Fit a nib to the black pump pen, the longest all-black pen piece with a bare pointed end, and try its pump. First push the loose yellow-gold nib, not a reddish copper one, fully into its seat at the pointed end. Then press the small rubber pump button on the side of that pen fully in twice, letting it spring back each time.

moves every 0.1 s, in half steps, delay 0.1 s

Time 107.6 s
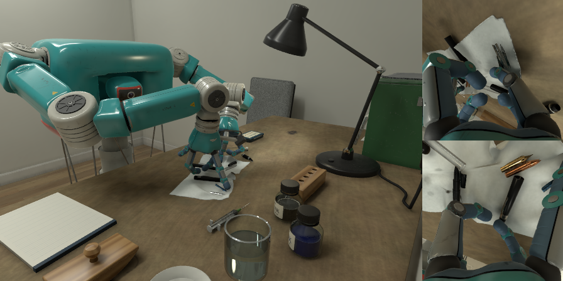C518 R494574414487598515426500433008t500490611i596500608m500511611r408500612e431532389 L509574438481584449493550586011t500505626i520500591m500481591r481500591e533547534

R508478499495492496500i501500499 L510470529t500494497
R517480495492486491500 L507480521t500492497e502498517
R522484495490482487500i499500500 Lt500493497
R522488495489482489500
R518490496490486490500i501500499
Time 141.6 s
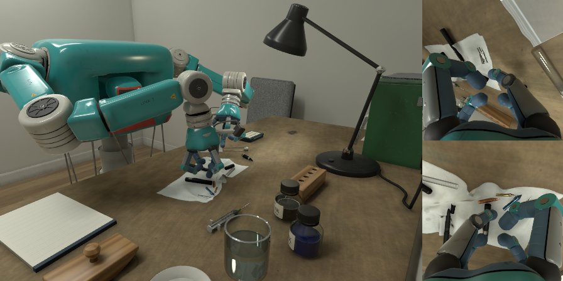C518 R499570401513599504417514447005t500500623i519500591m500519591r481500591e423532381 L511567450481584449493550586006t500500624i520500591m500481591r481500591e535543545

R500492500499496502500
R501486498498492506500
R502480497497488508500
R502478497495486509500
R504476495496484512500
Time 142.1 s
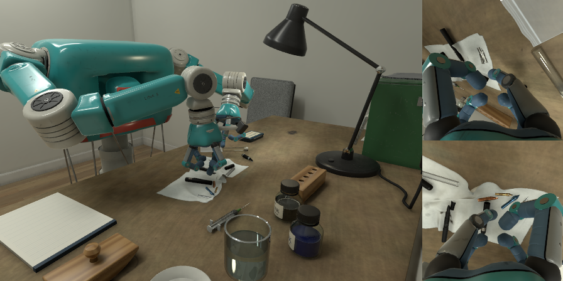C518 R499567400509600503420509441005t500500623i519500591m500519591r481500591e425530381 L511567450481584449493550586006t500500624i520500591m500481591r481500591e535543545

R504476495496484512500
R502478497495486509500
R501484498495490506500
R500490500
hold
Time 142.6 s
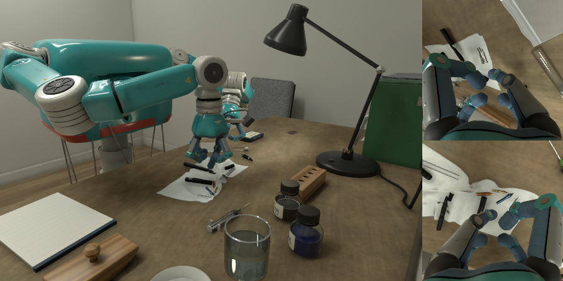C518 R500562399500600500427500431005t500500623i519500591m500519591r481500591e430523384 L511567450481584449493550586006t500500624i520500591m500481591r481500591e535543545

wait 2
Rt500499500i500500501r500500501
Rt500489504i505500511m500503509r495500511
Rt500466508i528500528m500517526r472500528
Rt500443504i555500528m500540532r443500527
Rt500440497i563500513m500548523r434500511
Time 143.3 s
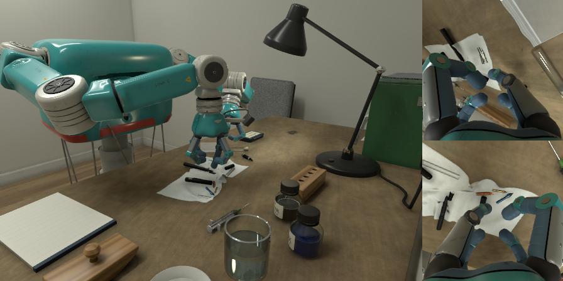C518 R500562399500600500427500431032t500481630i531500610m500526608r469500610e430523384 L511567450481584449493550586006t500500624i520500591m500481591r481500591e535543545

Ri552500494m500536509r446500493
Rt500478493i529500488m500522500
Ri514500491r488500492
Ri508500494r495500496
R500498500500498500500t500503499m500496499
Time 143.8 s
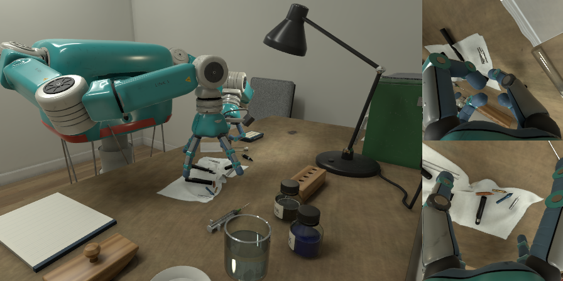C518 R500562399500600500427500431126t500428624i593500611m500573623r405500610e430523384 L511567450481584449493550586006t500500624i520500591m500481591r481500591e535543545

R500498500500494500500t500512500i502500498m500488500
R499498502500486500500t500512500
R499498502500480500500t500511500m500490500
R500496500500474500500t500507500m500490500
R498496499500468500500t500505500m500489500
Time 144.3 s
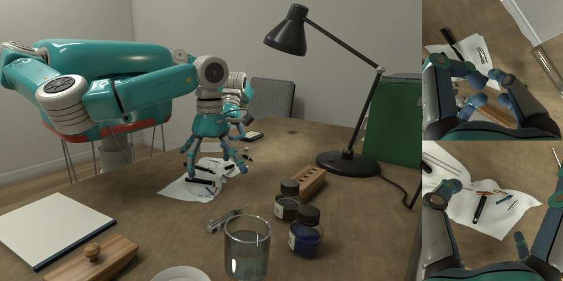C518 R500562399500600500436500423105t500442623i596500609m500560624r404500609e430523384 L511567450481584449493550586006t500500624i520500591m500481591r481500591e535543545

R498498499500466500500t500505500m500490500
R500498500500464500500t500505500m500490500e498490496
R500498500500464500500t500506500m500489498
R498498499500464500500t500507500m500489495
R498498499500464500500t500508500m500488492
